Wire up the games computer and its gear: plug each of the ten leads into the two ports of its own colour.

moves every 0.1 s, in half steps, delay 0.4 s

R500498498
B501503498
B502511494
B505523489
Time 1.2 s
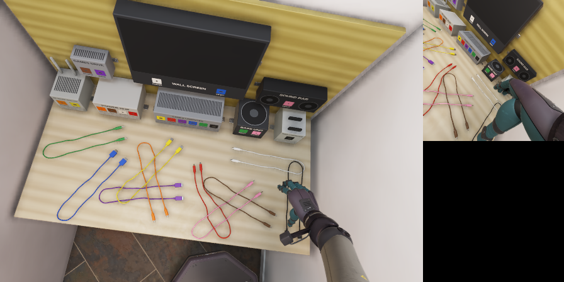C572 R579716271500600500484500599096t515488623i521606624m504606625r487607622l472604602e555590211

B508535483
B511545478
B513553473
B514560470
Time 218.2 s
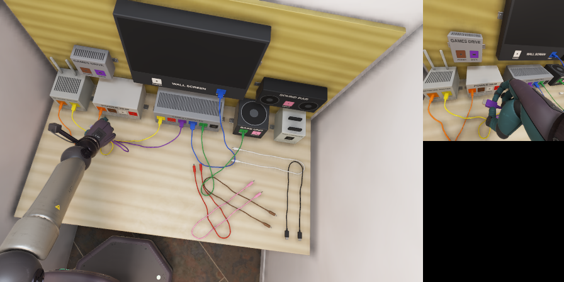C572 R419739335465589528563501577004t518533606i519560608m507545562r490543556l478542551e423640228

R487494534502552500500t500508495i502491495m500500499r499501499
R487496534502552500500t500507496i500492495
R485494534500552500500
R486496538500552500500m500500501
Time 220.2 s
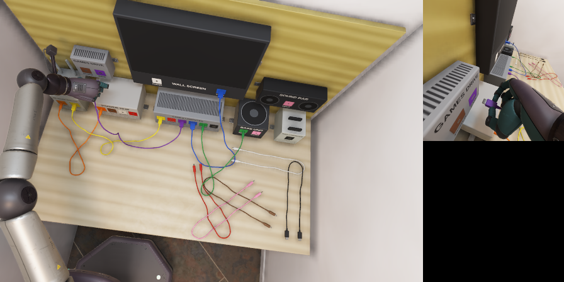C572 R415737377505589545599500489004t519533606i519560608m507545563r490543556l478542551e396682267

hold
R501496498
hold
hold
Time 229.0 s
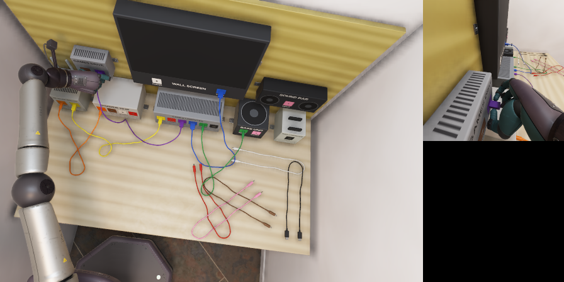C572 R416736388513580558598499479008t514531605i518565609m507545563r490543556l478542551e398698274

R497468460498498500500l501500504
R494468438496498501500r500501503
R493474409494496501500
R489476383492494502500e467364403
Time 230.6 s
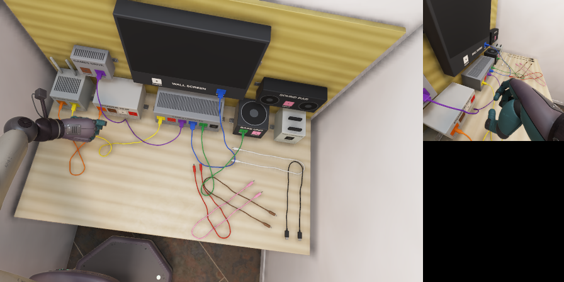C572 R421730338506586550599499490010t518529606i518565608m507544574r490540566l479539559e393648233

R632556449492492500500
R632556451492494500500
R632556451492494500500
R634558450492494500500
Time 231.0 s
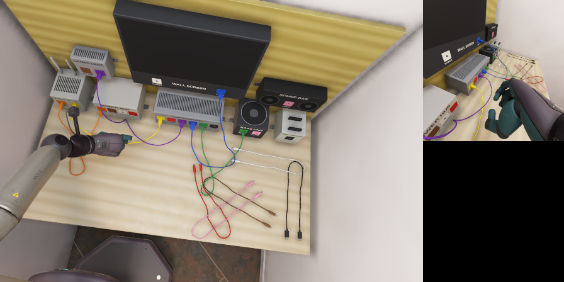C572 R442739329503589546600500494010t518529606i518565608m507544574r490540566l479539559e400645232

R634558450492492502500
R634556450494492501500
R634556448494494499500
R632556449494494499500t500501500
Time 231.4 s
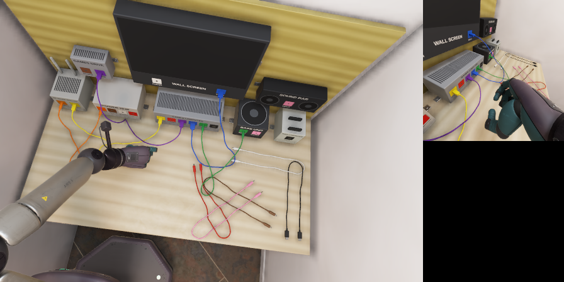C572 R463749321501591542600499498010t518529606i518565608m507544574r490540566l479539559e406646237

R630562451491492498500t500504499i500496499
R625568454490490500500t500502500i500497500
R608576461485488499500t501505498i501495498m500500499r500500499l500500499
R585578468484486500500t500499500i500500501m500500501r500500501l500499500
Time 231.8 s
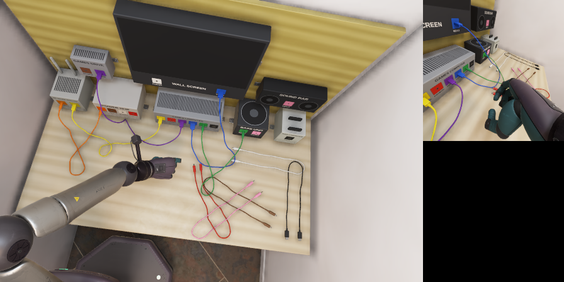C572 R484758313499592538600500502010t518529606i518565608m507544574r490540566l479539559e415649244

R553570481485486497500t500503499i500496499m500500499r500500499l500500499
R528558489487488499500t499498501i499501501m500500501r500500501l500500501
R509536496491492498500t500499501
R503518497496496499500
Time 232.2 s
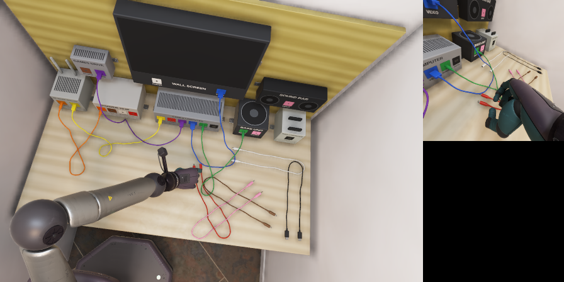C572 R504769306497594533600500507005t518532606i518562607m507544574r490540566l479539559e428656253

Ri500501500
hold
hold
hold
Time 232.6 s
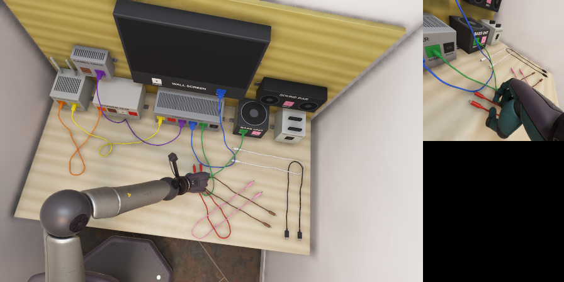C572 R511779304496597525599500514005t517532606i518561608m507544574r490540566l478539560e435662258

R500498498
R498498499
hold
hold
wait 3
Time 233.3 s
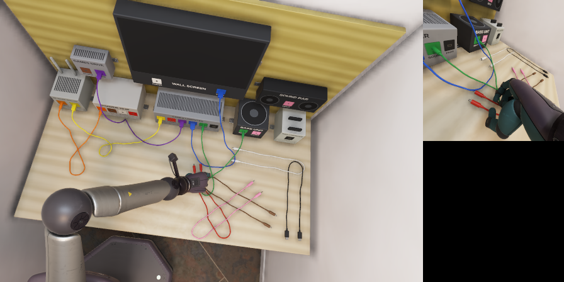C572 R511780304496597524599500515006t518532606i518562608m507544574r490540566l478539560e435663259

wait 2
R500512508
R498524517500502500500
R496534519
R498536517
R498536511
R498532509
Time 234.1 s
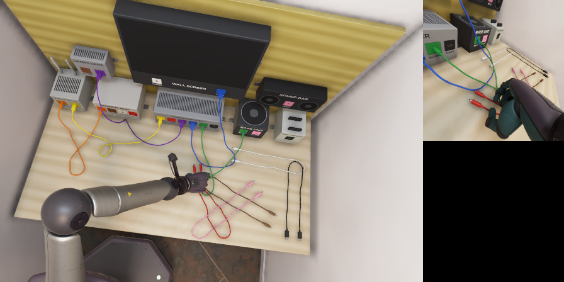C572 R511780304496597524599500515006t518532606i518562608m507544574r490540566l478539560e435663259

R497522513
R496510519
R497502523
R497500523
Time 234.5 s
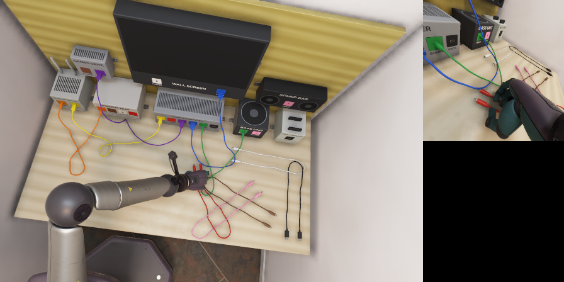C572 R510786307496597524599500514006t518532606i518562608m507544574r490540566l478539560e434669264

R498500517
hold
hold
hold
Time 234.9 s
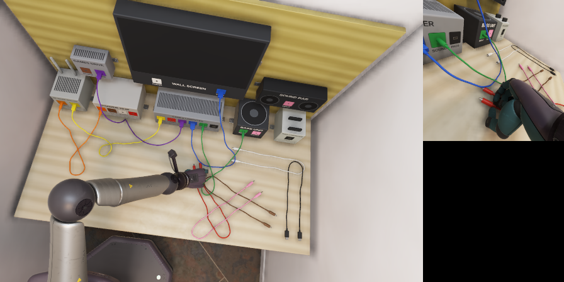C572 R510789310496597524599500514006t518532606i518562607m507544574r490540566l478539560e434672266

Ri500500501
hold
hold
R500502500
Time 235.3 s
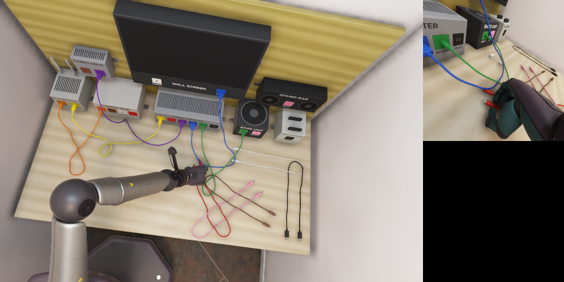C572 R509789312497597524599500514006t518532606i518562607m507544574r490540566l478539560e434672266

hold
hold
hold
Ri499501500
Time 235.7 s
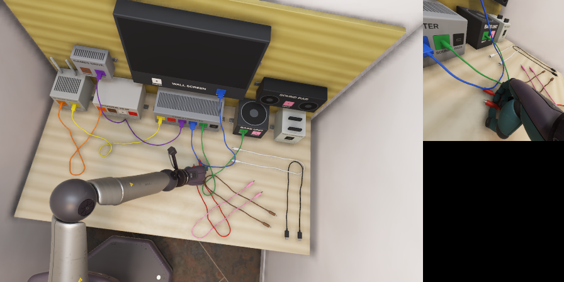C572 R509789312497597524599500514006t518532606i518562608m507544574r490540566l478539560e434672266

hold
hold
hold
Ri500500499
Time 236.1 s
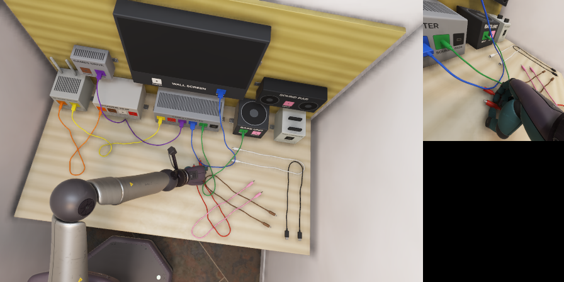C572 R509789312497597524599500514006t518532606i518562608m507544574r490540566l478539560e434672266

hold
hold
hold
hold
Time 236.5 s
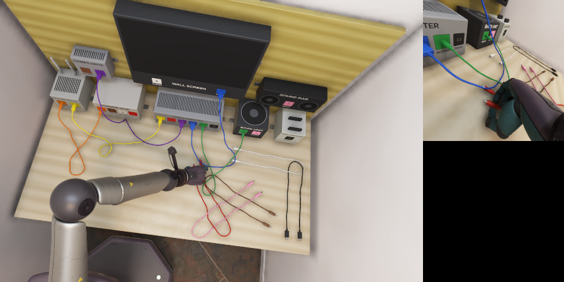C572 R509789312497597524599500514006t518532606i518563608m507544574r490540566l478539560e434672266

hold
Ri500500501
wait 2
R501502496
R501504496498498500500t500505500i500495500
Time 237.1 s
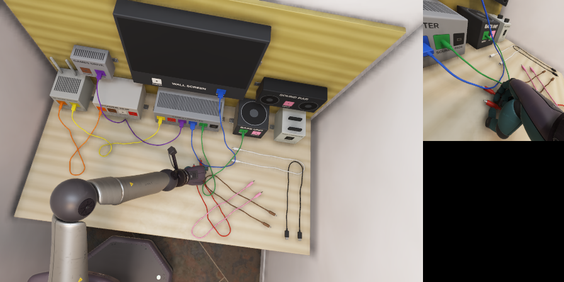C572 R509789312497597524599500514006t518532606i518563607m507544574r490540566l478539560e434672266

hold
Ri501495500
R498502499500500500500i501495500
Rt500499499i501497498
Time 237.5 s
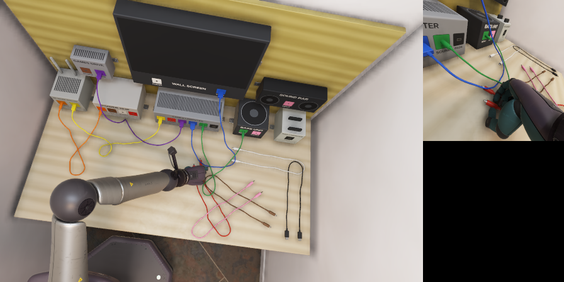C572 R509789312497597524599500514006t518532606i518563608m507544574r490540566l478539560e434672266

Rt501507495i502490494m500500497r500500497l501500498
Rt502515491i503484490l501500497
Rt502517490i503483490m500500497r500500497
Rm500500497r500500497l501500497
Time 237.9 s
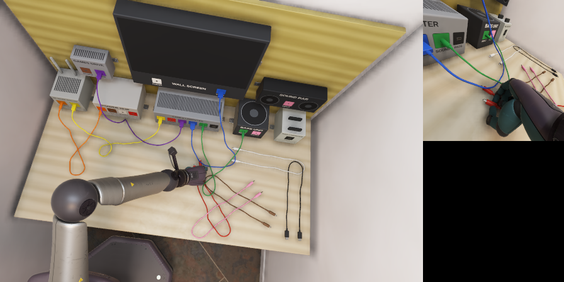C572 R510789312497597523599500515000t518536607i518559609m507544574r490540566l478539560e435672266

R500502498m500500497r500500497
Rm500500497r500500497l500500498
Rt502517490m500500497r500500497l500500498
hold
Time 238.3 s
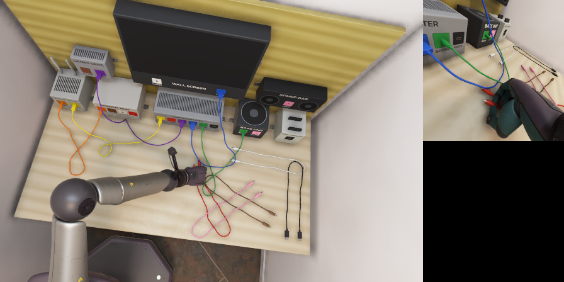C572 R510790312497597524599500515000t518536605i519556607m507544571r490540563l479539557e434673266

Rm500500497r500501497l500501498
hold
Ri504483489m500500497l500501498
hold
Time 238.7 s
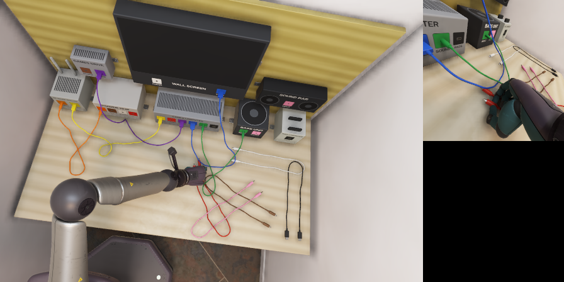C572 R510790312497597524599500515000t518537605i519556607m507544568r490540560l479539555e434673266

R498496499m500501498r499501499l500501499
R500484498
R500468498
R500448498502500501500t501515491i503484490r500502499l500501499
R501426496506500501500t501511494i503488493e522436446
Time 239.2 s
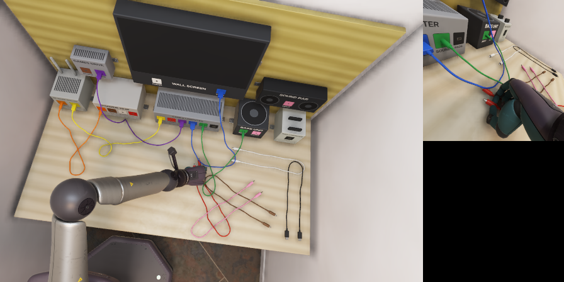C572 R510790312497597524599500515000t518537605i519556607m507544564r490541557l478541552e434673266

R501404494511500502500t500507497i501492496m500500499e526422428
R502384491513500503500i502492496
R504370489515500503500
R504360483517500502500t501508496m500500501
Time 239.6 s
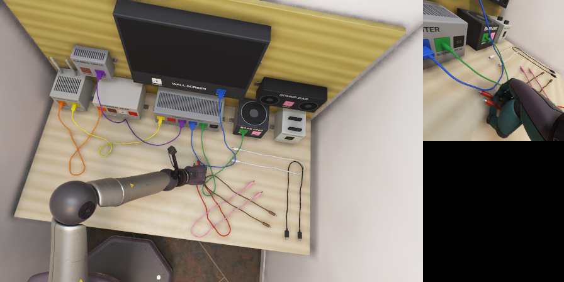C572 R510786312497597524599500515000t518537606i519556608m507545563r490542556l478542551e436669264

R507354478519500502500
R508352473521500503500
R510352471521500503500
R510352471521500503500
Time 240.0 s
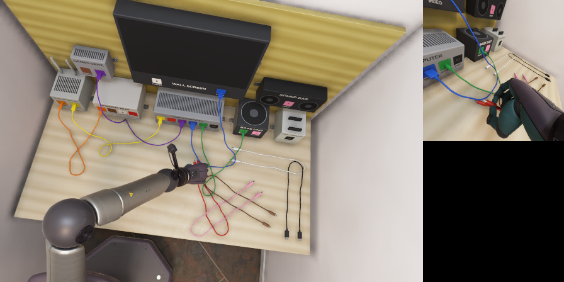C572 R510769311495595530599500515000t518536606i519556608m507545562r490543556l478542551e440655250

R509352469521500503500
R509352469521498503500
R509352469524498505500
R511350469523498503500
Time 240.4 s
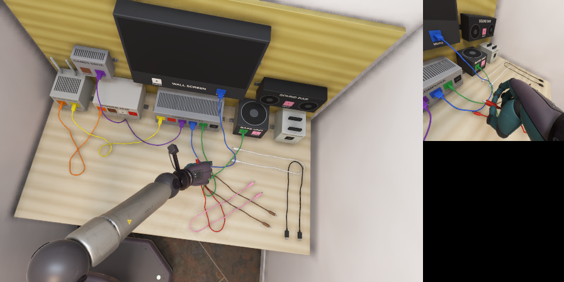C572 R511746308494591540599500514000t518536606i520556608m507545563r490543556l478542551e443643230

R509350469523500503500
R509352469521500503500
R509354469521500503500
R510352471521498503500
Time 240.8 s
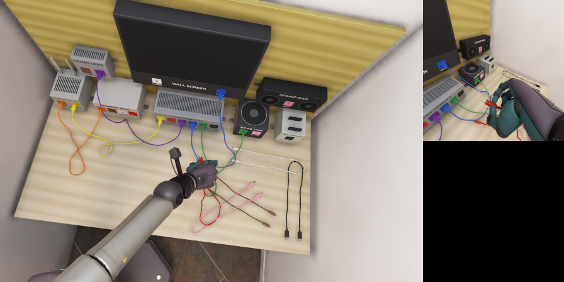C572 R513722304493586551599500514000t518536606i520556608m507545563r490543556l478542551e443636210

R510352471523498503500
R510352471524498505500
R510352471524500505500
R511352469524500505500
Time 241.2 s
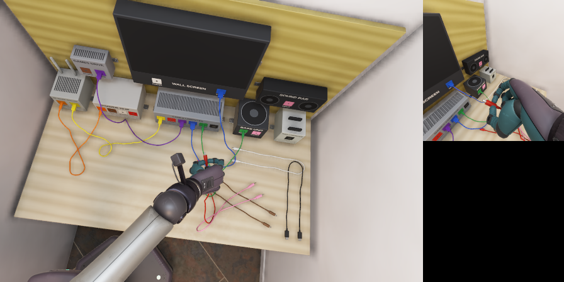C572 R514699299491579561599500514000t518536606i520556608m507545563r490543556l478542551e436633198

R511352469523500503500
R509354469521500503500
R511354469521500503500
R510354471521500503500
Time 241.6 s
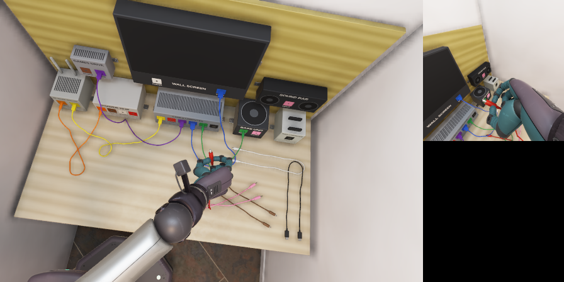C572 R516675295490571570599500515000t518536606i520556608m507545563r490543556l478542551e428632194

R512354471523500503500
R510354471523500503500
R511354469523500503500
R511354469523500503500
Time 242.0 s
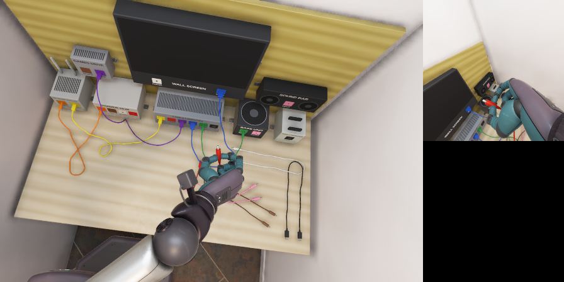C572 R517651291489562578599500514000t518536606i520556608m507545563r490543556l478542551e425632194

R511352469523500503500e547504499
R510360471521498503500
R508370473519498504500t503510494i501490494
R507392478517500504500t503512493i501488493
